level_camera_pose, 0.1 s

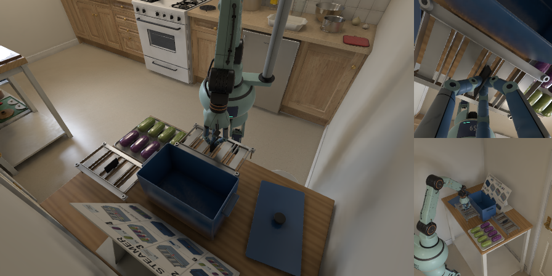R 29 600 550, -7 99 -10, -84 0 54, 0, tips 0 -9 145, 5 4 145, -5 4 145. Base. Camera 750, 0 72 69, 100 0 0
R507650388493599490416500554000t500500500i500500500m500500500 B500500500

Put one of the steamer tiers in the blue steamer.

R507638386493599490416500554041t500529478i466480465m534479464
